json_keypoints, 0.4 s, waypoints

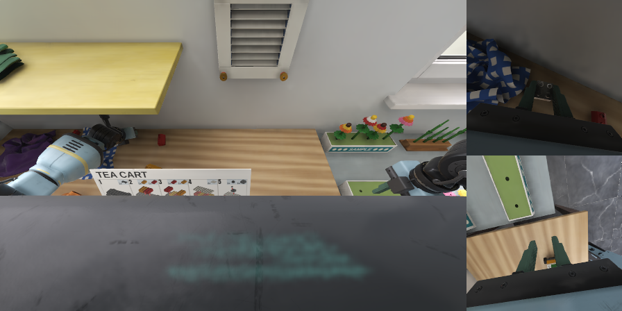R 262 -437 173, 0 1 -100, -100 -1 0, 30. L 624 504 41, 69 17 -71, 24 -97 -1, 31. Base. Head 0 57. Camera 116 0 624, 55 0 -84, 0 -100 0
{"right": {"points": [261.6, -438.3, 292.8, 286.8, -437.2, 172.8, 236.4, -437.6, 172.8]}, "left": {"points": [541.6, 483.0, 125.6, 630.0, 479.3, 40.6, 617.8, 528.6, 40.9]}, "base": [0.0, 0.0, 0.000], "head": [0.001, 0.994]}

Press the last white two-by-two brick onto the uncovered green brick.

{"right": {"points": [261.6, -438.3, 292.4, 286.7, -437.2, 172.4, 236.4, -437.7, 172.4]}, "left": {"points": [528.0, 489.2, 124.2, 613.8, 479.9, 39.3, 611.6, 511.5, 39.5]}, "base": [-0.2, -0.2, 0.000], "head": [0.002, 0.992]}
